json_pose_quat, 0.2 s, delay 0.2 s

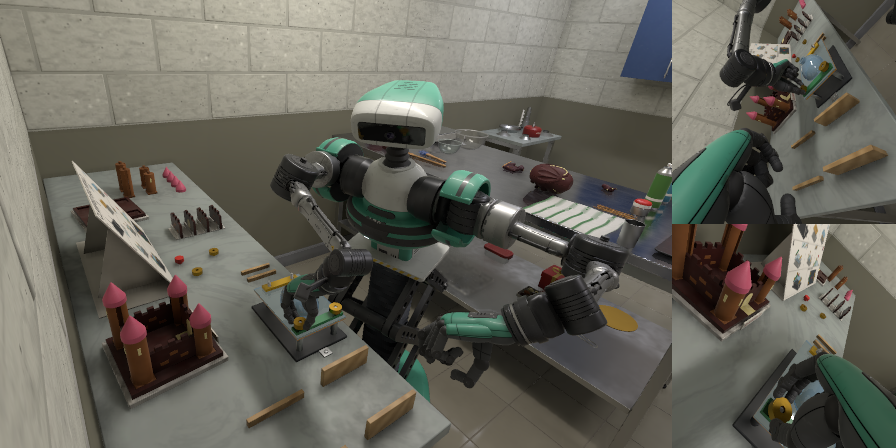R 497 51 92, 0 -1 -100, -6 -100 1, 22, tips 13 30 124, 24 65 125, 6 68 126, -11 43 56, -22 42 51. L 519 366 187, 39 -13 -91, -4 99 -16, 16, tips 17 -26 107, 17 -69 108, 6 -44 74, -10 -40 66, -21 -39 60. Base. Camera 987 482 658, -72 -53 -45, -61 79 7
{"right": {"position": [0.497, 0.051, 0.092], "rotation": [0.006, 1.000, -0.029, 0.001], "gripper": 0.022, "thumb": [0.013, 0.030, 0.124], "index": [0.024, 0.065, 0.125], "middle": [0.006, 0.068, 0.126], "ring": [-0.011, 0.043, 0.056], "little": [-0.022, 0.042, 0.051]}, "left": {"position": [0.519, 0.366, 0.187], "rotation": [0.199, -0.038, 0.976, -0.076], "gripper": 0.016, "thumb": [0.017, -0.026, 0.107], "index": [0.017, -0.069, 0.108], "middle": [0.006, -0.044, 0.074], "ring": [-0.010, -0.040, 0.066], "little": [-0.021, -0.039, 0.060]}, "base": [0.000, 0.000, 0.000]}

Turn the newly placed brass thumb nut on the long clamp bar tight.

{"right": {"position": [0.496, 0.051, 0.092], "rotation": [0.007, 1.000, -0.002, 0.001], "gripper": 0.024, "thumb": [0.013, 0.029, 0.124], "index": [0.024, 0.066, 0.125], "middle": [0.006, 0.070, 0.126], "ring": [-0.011, 0.044, 0.055]}, "left": {"thumb": [0.017, -0.025, 0.107], "little": [-0.021, -0.039, 0.059]}}
